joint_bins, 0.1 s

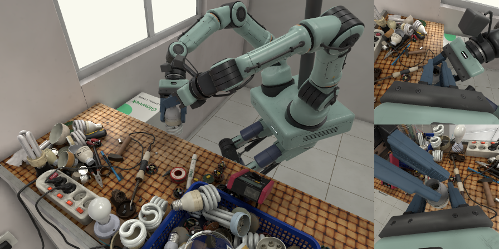R joints -36 43 -8 68 35 39 109, 458 214 890, 21 77 -61, 96 -28 -3, 54. L joints 20 7 14 89 35 48 97, 460 204 949, 54 -58 -62, -73 -68 0, 21. Torso joints 166. Camera 531 832 1365, -15 -76 -63, -98 20 -1

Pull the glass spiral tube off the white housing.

128 128 128 128 128 128 128 119 128 128 128 127 127 129 130 0 128
